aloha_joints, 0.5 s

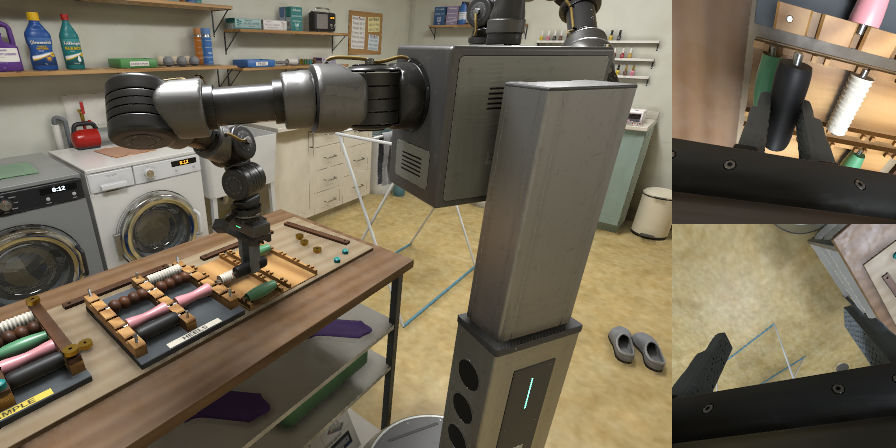R joints 135 33 -90 137 -76 43 -161, 338 -186 453, 0 0 -100, 0 100 0, 110. L joints 86 85 -118 134 -67 -22 72, 259 465 102, 0 1 -100, 89 45 0, 25. Torso joints 833. Base. Camera -610 589 582, 85 -34 -40, -36 -93 1
[1.505, 1.476, -2.052, 2.335, -1.172, -0.381, 1.258, 0.22, 2.361, 0.571, -1.575, 2.386, -1.326, 0.755, -2.801, 1.00, 0.833, 0.000, 0.000, 0.000]

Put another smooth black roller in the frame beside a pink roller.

[1.576, 1.710, -2.111, 2.119, -1.169, -0.333, 0.836, 0.00, 2.361, 0.573, -1.576, 2.384, -1.328, 0.755, -2.805, 1.00, 0.833, 0.000, 0.000, 0.000]
